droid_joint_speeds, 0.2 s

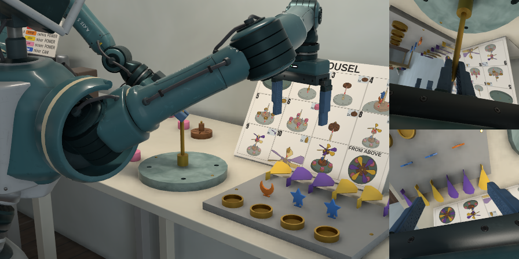R joints 130 45 -122 81 -63 93 -151, 505 -309 178, 0 0 -100, 0 100 0, 110. L joints 152 12 -146 127 -32 -9 -5, 422 -22 136, 43 -64 -64, 83 56 0, 10. Torso joints 263. Base. Camera -432 -1010 496, 64 71 -29, 74 -67 -1

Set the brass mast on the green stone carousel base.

[0.00, 0.00, 0.00, 0.00, 0.00, 0.00, 0.00, 0.00, 0.01, 0.01, 0.02, -0.03, 0.00, 0.05, 0.01, 1.00, 0.000, 0.000, 0.000, 0.00]
